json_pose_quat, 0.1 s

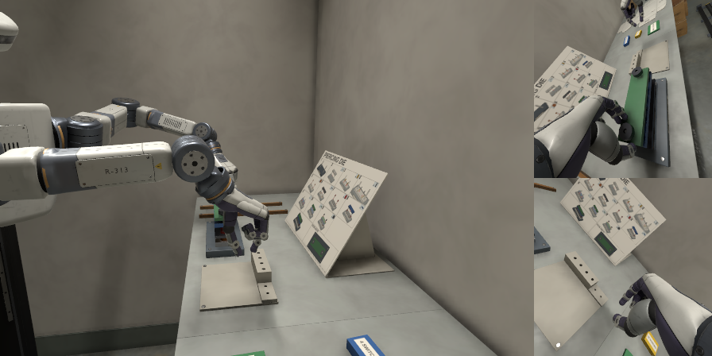R 609 272 925, 1 1 -100, 43 90 1, 8, tips 15 30 124, 15 63 125, 7 43 74, -10 40 66, -22 39 59. L 249 574 911, 1 0 -100, -99 15 -1, 44, tips 16 -17 124, 24 -76 125, 6 -76 125, -10 -41 63, -22 -40 57. Base. Camera 1013 -207 1209, -58 79 -22, 81 59 0
{"right": {"position": [0.609, 0.272, 0.925], "rotation": [0.002, 0.223, 0.975, 0.003], "gripper": 0.008, "thumb": [0.015, 0.030, 0.124], "index": [0.015, 0.063, 0.125], "middle": [0.007, 0.043, 0.074], "ring": [-0.010, 0.040, 0.066], "little": [-0.022, 0.039, 0.059]}, "left": {"position": [0.249, 0.574, 0.911], "rotation": [0.001, -0.653, 0.758, -0.003], "gripper": 0.044, "thumb": [0.016, -0.017, 0.124], "index": [0.024, -0.076, 0.125], "middle": [0.006, -0.076, 0.125], "ring": [-0.010, -0.041, 0.063], "little": [-0.022, -0.040, 0.057]}, "base": [0.000, 0.000, 0.000]}

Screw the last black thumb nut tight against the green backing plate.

{"right": {"position": [0.609, 0.271, 0.925], "thumb": [0.015, 0.029, 0.124], "index": [0.015, 0.064, 0.125], "middle": [0.007, 0.043, 0.073], "ring": [-0.010, 0.040, 0.065], "little": [-0.021, 0.040, 0.059]}, "left": {"position": [0.244, 0.578, 0.931], "gripper": 0.069, "thumb": [0.015, -0.004, 0.124], "index": [0.024, -0.089, 0.125], "middle": [0.006, -0.089, 0.125], "ring": [-0.010, -0.041, 0.064], "little": [-0.021, -0.039, 0.059]}}
